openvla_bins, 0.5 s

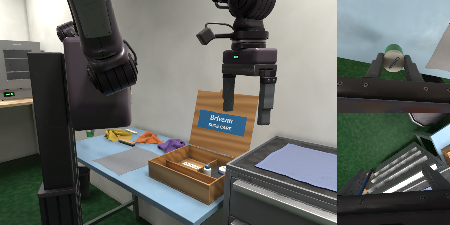R 151 -2 482, 0 98 21, -29 -20 94, 110. L -462 101 1410, 1 98 21, 82 12 -57, 39. Base. Camera 523, 0 -98 -21

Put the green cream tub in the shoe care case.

128 128 128 128 128 128 255 218 113 112 128 160 136 77 128 128 128
